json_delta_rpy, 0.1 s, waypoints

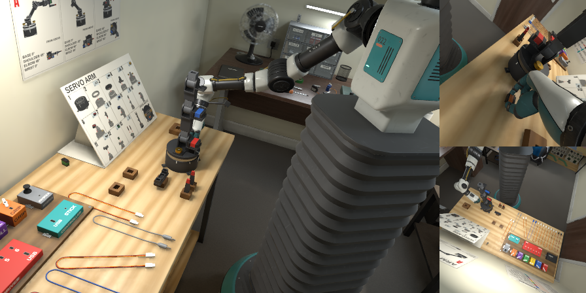R 397 -421 17, 0 0 -100, 45 89 0, 8, tips 15 31 124, 16 63 125, 7 44 65, -10 40 57, -21 41 52. Base. Camera 685 666 758, -29 -79 -55, -96 23 17

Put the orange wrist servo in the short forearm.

{"arm": {"position": {"x": 0.1, "y": -0.6, "z": 7.9}, "rotation": {"roll": 0.4, "pitch": -0.1, "yaw": -0.5}, "grip": 0.00, "thumb": {"thumb_x": 2.0, "thumb_y": 18.4, "thumb_z": -6.3}, "index": {"index_x": 2.5, "index_y": -18.2, "index_z": -6.6}, "middle": {"middle_x": 0.0, "middle_y": 1.0, "middle_z": -1.9}, "ring": {"ring_x": 0.4, "ring_y": -0.5, "ring_z": 0.1}, "little": {"little_x": 0.3, "little_y": 0.2, "little_z": -0.6}}, "base": {"forward": -0.6, "left": -0.1, "turn_left": -0.1}}
